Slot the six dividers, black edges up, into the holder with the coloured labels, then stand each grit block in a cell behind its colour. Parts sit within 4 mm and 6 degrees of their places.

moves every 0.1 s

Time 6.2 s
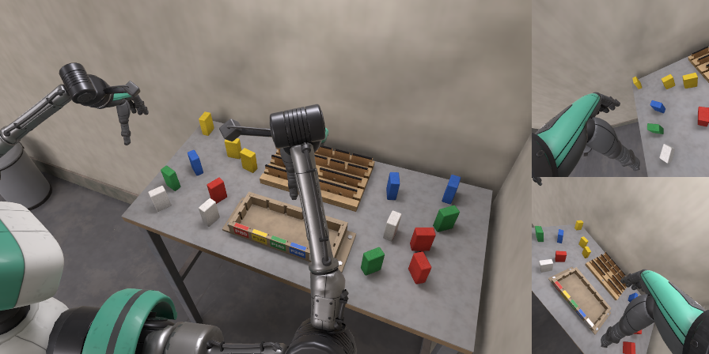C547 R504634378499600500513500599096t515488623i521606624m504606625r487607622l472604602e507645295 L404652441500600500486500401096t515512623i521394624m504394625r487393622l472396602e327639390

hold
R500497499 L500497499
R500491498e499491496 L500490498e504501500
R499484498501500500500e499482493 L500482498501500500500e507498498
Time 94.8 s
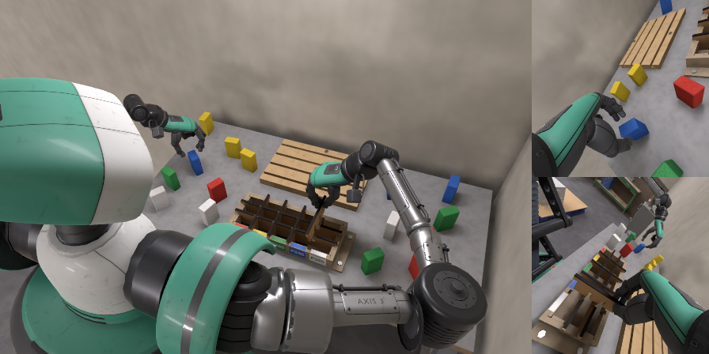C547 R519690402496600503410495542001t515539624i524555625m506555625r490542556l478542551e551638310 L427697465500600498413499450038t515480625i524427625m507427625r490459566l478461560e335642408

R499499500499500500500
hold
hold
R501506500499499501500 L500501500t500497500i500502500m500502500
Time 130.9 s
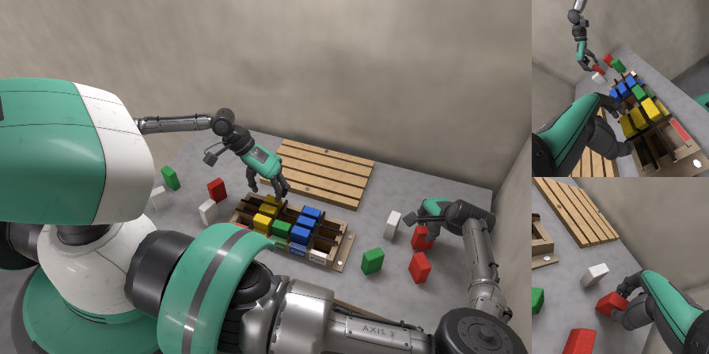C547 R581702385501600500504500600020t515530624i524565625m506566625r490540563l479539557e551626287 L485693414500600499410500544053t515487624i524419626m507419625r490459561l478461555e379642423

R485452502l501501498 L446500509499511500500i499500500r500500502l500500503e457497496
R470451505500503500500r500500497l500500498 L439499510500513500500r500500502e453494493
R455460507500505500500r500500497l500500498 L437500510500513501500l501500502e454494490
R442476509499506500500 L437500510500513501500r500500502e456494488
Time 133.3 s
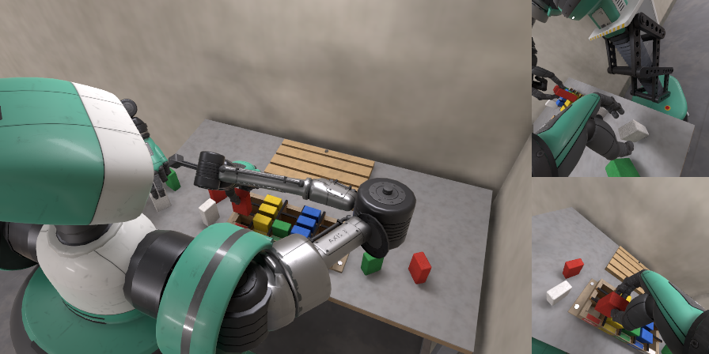C547 R468682405500600500541500591020t515530624i524565626m507565626r490542556l478542551e538634349 L406696429499600499449500586053t515487624i523419626m507419625r490460566l479461559e330633406

R500504500501500499500 L500501500t500492500i500508500m500505500
R500509499502500498500 L500504500501500500500t500494500i500510500
R500515499 L500507500t500496500i500506500m500505500
R500518499 L500510500501501499500t500496500i500504500m500505500
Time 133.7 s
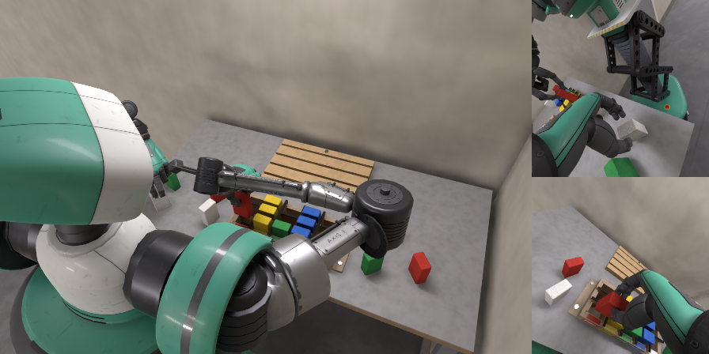C547 R468684405502600501541498591020t515530624i524565626m507565626r490542556l478542551e537636349 L406698429499600500449499586041t515481625i523427626m507424625r490460566l479461559e330633406

R500519500 L500511500t500496500m500505500
R500519500 L500511500t500498500i500503500m500501500
R500524500e498508499 L500508500t500493499i500504499m500503499r500499498l500500499
R500528500e498509499 L500505500t500499500i500499500m500501500r500499500l500500501
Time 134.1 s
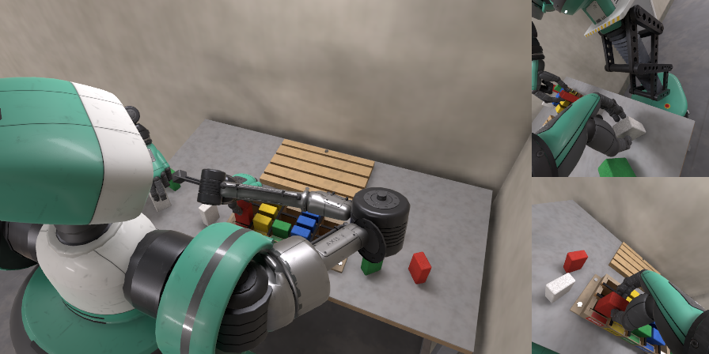C547 R468694405502600501542498591020t515530624i524565626m507565626r490542556l478542551e537639349 L406702429499600500450500587032t515477624i523431626m507428625r490460566l479461559e331635406

R500525499 L500502500i500498500r500500501l500500501
R500518499 Ll500500501
R500509500
hold
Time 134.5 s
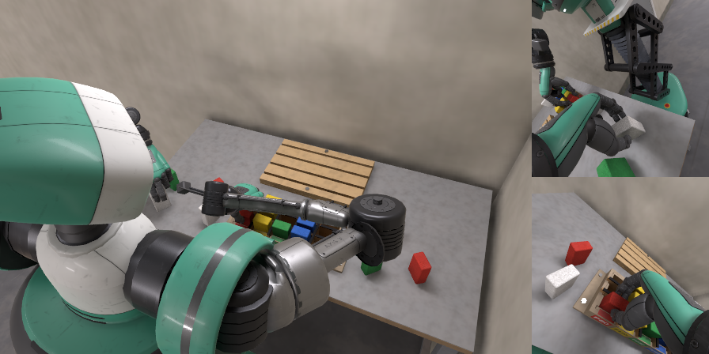C547 R468702405502600502542498591020t515530624i524565626m507565625r490542556l478542551e536642348 L406703429499600500450499587032t515477625i523429626m507430625r490460566l478461560e331635406

L500500500
hold
Rt501509498i499494498m499495498r500501500 Lt500496500i500504500m500503500
Rt500503499i500498499m500498499r500501500 Lt500494500i500506500m500505500
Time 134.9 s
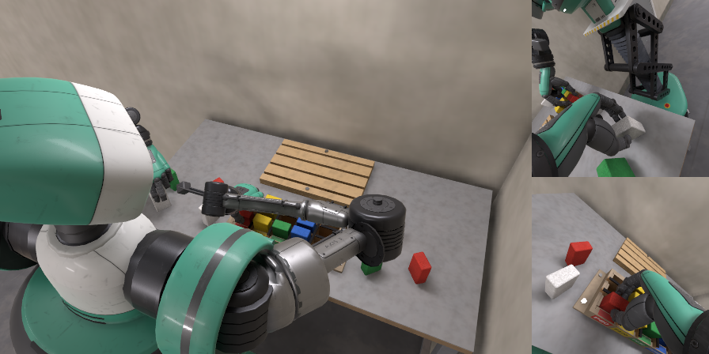C547 R468702405502600502542497591021t515529624i524564626m506565625r490543556l478542551e536642348 L406703429500600500450499587029t515475625i523431626m507431625r490460566l478461560e331635406

R500500499t500499500i500501500m500501500r500499500 L500501500m500505500
R500499499t500499500i500502500m500502500r500499500 Lt500495500i500506500m500505500
R500497500t500499500i500502500m500502500 Lt500500499i500506500m500505500
R500490500t500498500i500503500m500503500 Lt500496499i500502499m500501499r500500499l501500499
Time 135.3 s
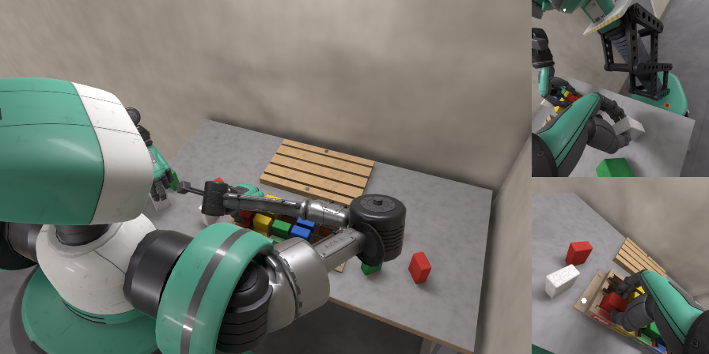C547 R468702405502600502542498591024t515527624i524567626m506567625r490542556l478542551e536642348 L406703429500600500450500587022t515473625i524436626m507435626r490460566l478461560e331635406

R500483500t500495500i500506500m500505500r500500501l500499501 Lt501490497i500503498m499502498r500500497l501500498
R502481500500499499500t500494500i500507500m500506500r500498503l501497503 Lt502484496i499504498m499503498l501500497
R507483499500497500500t500495500i500505500r500499506l500499504 L500498500m500505498r500500497
R521489498500491500500i500502500r500499504l500499503e521484476 L502492499500499500500t501488497i499507498r500500497l501500497
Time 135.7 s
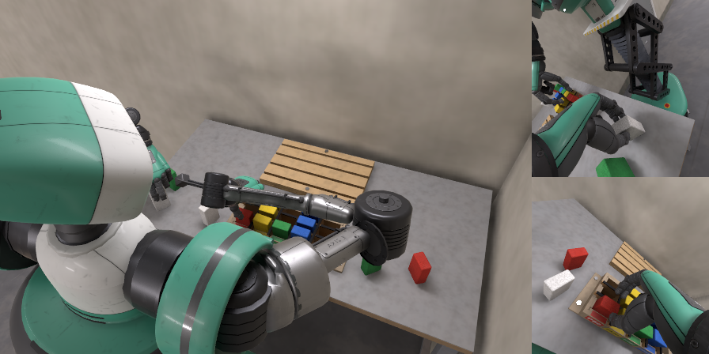C547 R470694404502600502539498592037t515522624i524574626m506573625r490540560l478540554e538639347 L406703429500600500450500586020t515470624i523435625m506435625r490460563l479461557e331635406

R537496497500484500500r500500503l501500506e532481455 L506483498500497500500m500506498r500500497
R553499496499477500500r500500502l501499504e537478434 L517469493500491500500r500500497l501500498
R562500495499472501500r500500502l501500504e532478421 L528458488500485500500r500500497l500500498
R567499495499470501500r500500502l500500502e523478419 L540454483500478500500
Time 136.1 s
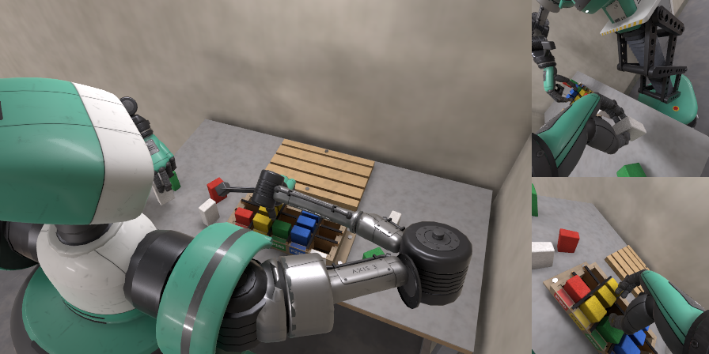C547 R492694403502600501506499600038t515521624i524574626m506573625r490540563l479539559e551631323 L414690426499600500437499578020t515471624i524435625m506435625r490460560l479461554e330633406

R567500494500470501500r500500502e511480431 L547460481500474500500r500499497l500500498
R562500496500473501500r500500502e504484450 L549473481500473500500
R556499498500475500500r500500502 L547485482500474499500
R554499498500476500500 L546493482499474499500r500499499l500499499
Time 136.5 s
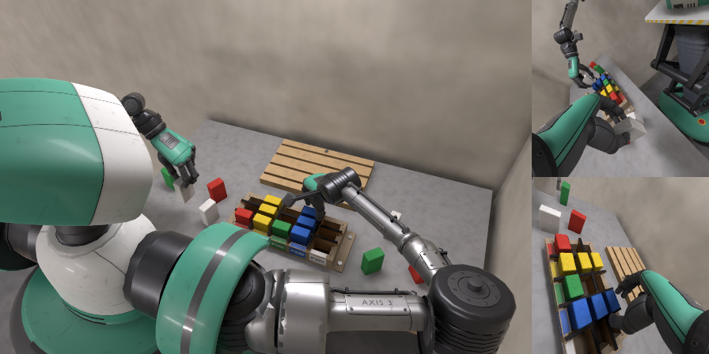C547 R514694401501600501473500596038t515521624i524574626m506573625r490540565l478539560e553625301 L431680418499600500415499553020t515471624i524435625m506435625r490460558l479461553e333631409

R554500497500476500500 L546497481499474499500
R555500496500475500500 L548499480500474499500e523503517
R559503496499472500500 L552500478501471499500r499499499l500499499
R563504496499470500500 L557500477500469499500
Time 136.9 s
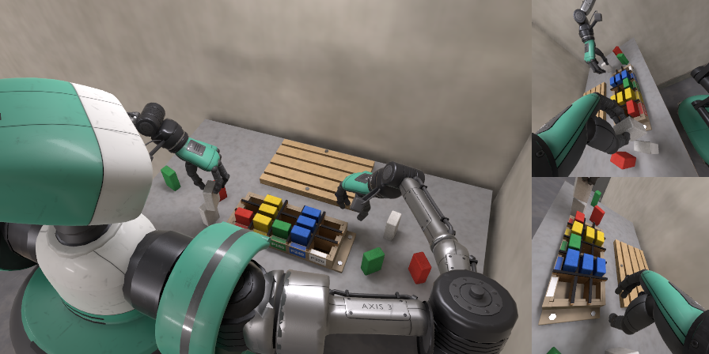C547 R541695399501600500437501578038t515521624i524574626m506573625r490540566l479539560e553625299 L453679408499600499401499513020t515471624i524436625m506435625r490458557l478459552e343633415

R563505497500471500500 L560501476500467499500
R558505497501474500500 L560501477500467499500r500498499l500499499
R544505497501480499500e499503531 L560500476501467499500
R528503498500487499500 L560500476501467500500
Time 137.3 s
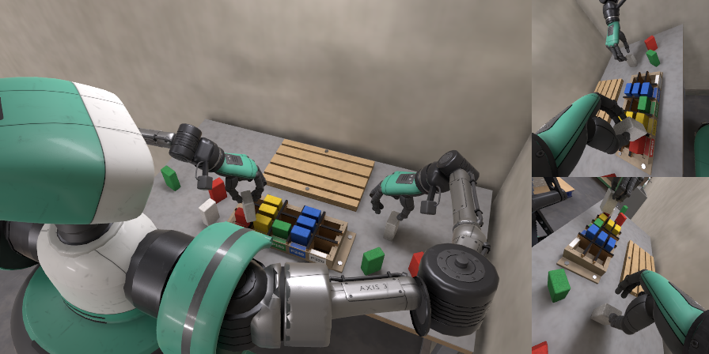C547 R562697397501600501416500554038t515521624i524574626m506573625r490540566l479539560e553627311 L477679399500600498405499467020t515471624i524436625m506435625r490457556l478458551e370638424

R514500499500493499500 L560500475501466500500
L559500475501466500500e591505487
L559500475501467499500e588502476
L559500476501467499500e584494467
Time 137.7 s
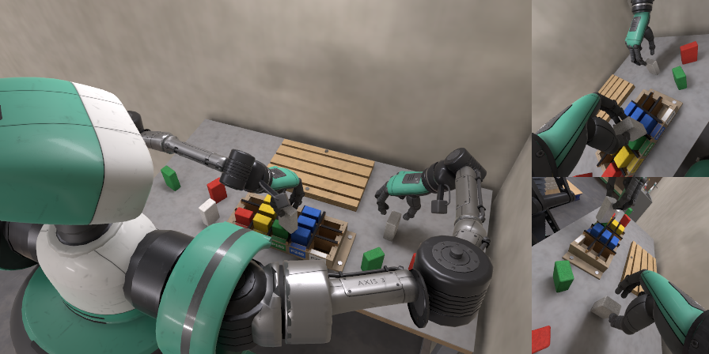C547 R564697397501600501414500550038t515521624i524574626m506573625r490540566l479539560e553627314 L501679388501600498430499428020t515471624i524436625m506435625r490457556l478458551e406641419

L553502478500470500500e573484464
L545502482501475500500e559477465
L530504488501483500500e539484473
R499500500 L516506493501490500500e521495482
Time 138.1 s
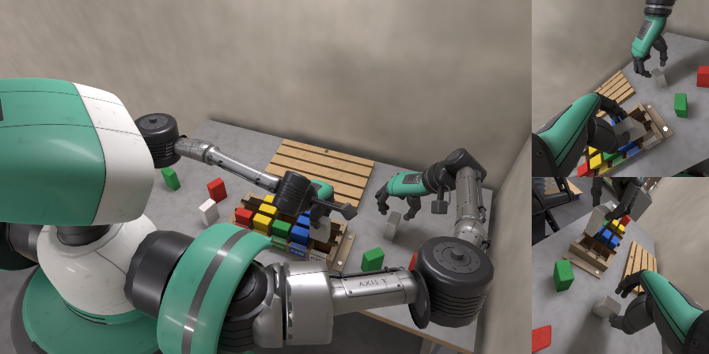C547 R564697397501600501414501550038t515521624i524574626m506573625r490540566l479539560e553627314 L517680381501600499456499410020t515471624i524436625m506435625r490457556l478458551e430634405

L506505497
hold
hold
L500500501500500499500
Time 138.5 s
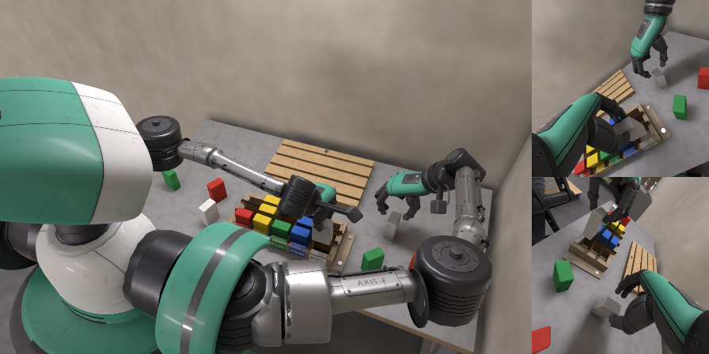C547 R564697397501600501414501550038t515521624i524574626m506573625r490540566l479539560e553627314 L518681381501600499458500409020t515471624i524436625m506435625r490457556l478458551e432634403

hold
Rt500502500i500497500m500497500
R500501500t500503500m500498500 L499502500501499501500
R500503500499501500500t500501500 L498506501502499501500
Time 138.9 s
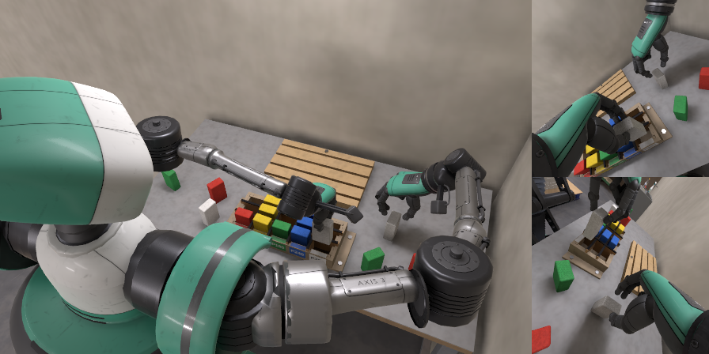C547 R564697397501600501414501550033t515523624i524571626m506571625r490540566l479539560e553627314 L518682381501600500458500409020t515471624i524436625m506435625r490457556l478458551e432634403

R501506500t500501500m500499500 L499512500
R501509500499501500500 L500515500
R500511500 L500517500
R499511500 L499518500
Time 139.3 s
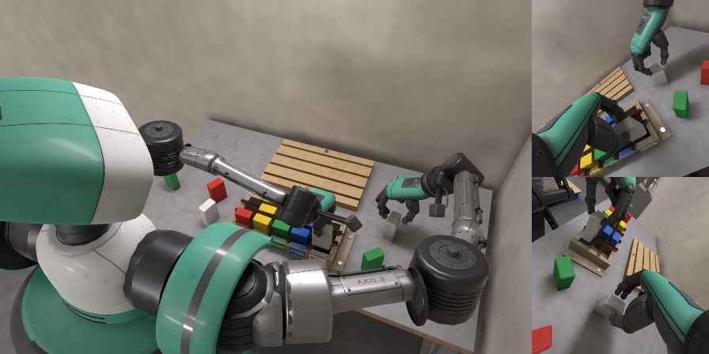C547 R564701397501600500414501551033t515523624i524571626m506571625r490540566l479539560e552629315 L517689381501600501459501409020t515471624i524436625m506435625r490457556l478458551e432637402

R499508500 L499523500e497523495
R500505500 L499529500e496533491
L499527500e496530491
L500519500e497519493
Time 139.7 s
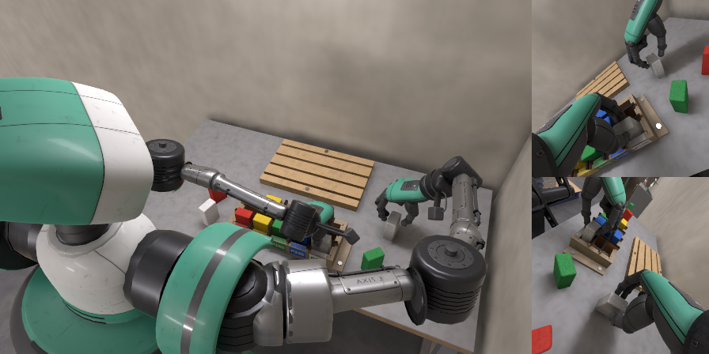C547 R564703397501600500414501551033t515523624i524571626m506571625r490540566l479539560e552630316 L517699381501600501459501409020t515471624i524436625m506435625r490457556l478458551e431647399

L500509500e499509496
hold
L499502500
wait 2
R500500500t500501500i500498500m500499500 Lt501490498i499506499m500505499
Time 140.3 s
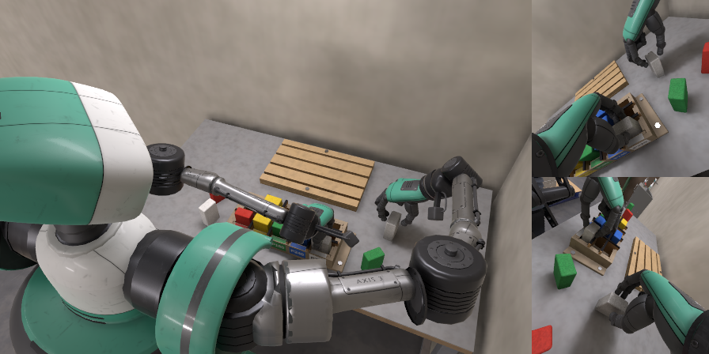C547 R564703397501600500414501551033t515523624i524571626m506571625r490540566l479539560e552630316 L517700381501600501458501409020t515471624i524436625m506435625r490457556l478458551e430649398

R500501500t500505500i500494500m500495500 L500501500t500495499i499503499m500502499
Rm500495500 L500500500t500501500i500499500m500499500
Rt500505500i500494500m500495500 L500498500
Rt500504500i500494500m500495500 L499492500t500502500i500498500m500498500
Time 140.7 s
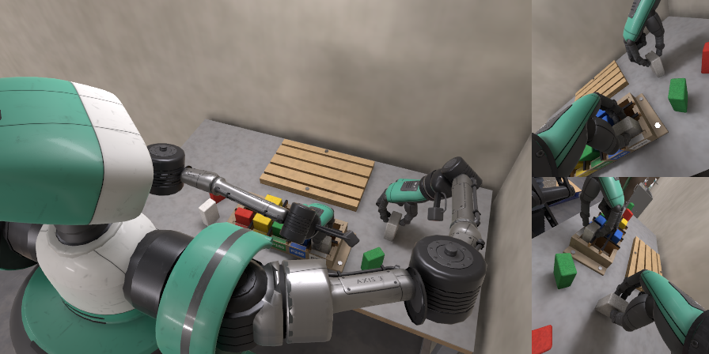C547 R564704397501600500414501551024t515527624i524565626m506566625r490540566l479539560e552630316 L517700381501600501459501409023t515472624i524434625m507434625r490457556l478458551e430649398

Rt500499500i500499500m500495500 L499485500t500502500i500498500m500498500
Rt500503499i500498499m500499499 L495482502500498500500t500504500i500496500m500496500
R499499500500501500500t501510497i499496498m500498498r500500498l500500498 L489485505500494501500t500506500i500494500m500495500r500502504l501502504
R498492499500502500500t501515496i499494498m500497498r500500497l501500497 L476492510500488501500m500495500r500501503l500501503
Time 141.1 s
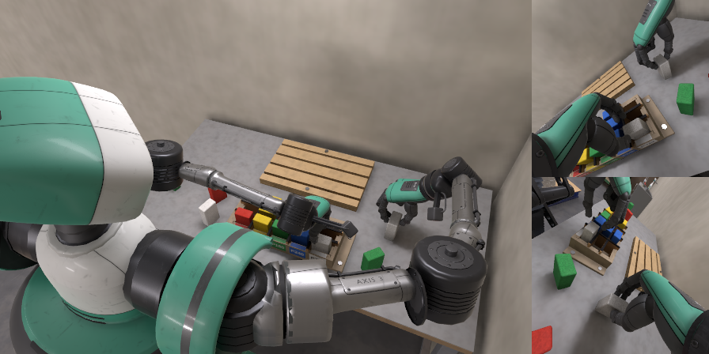C547 R564703397501600500415501552021t515528624i524564625m507565625r490540565l478539559e552630316 L514693383501600501464501407033t515477624i524429625m507429625r490458557l478459552e430648400

R494482499500505500500m500495498 L462497515500481500500r500502507l501502506
R487466498500513500500i499493498r500500497l501501497 L449500521500475500500r500501504l500501503e476501521
R478454496500520500500m499494498r500500497 L442499524500472500500r500500504l501502503e474489527
R471452494500527500500l500500498 L439499525500470501500r500500502l501501503e472478530
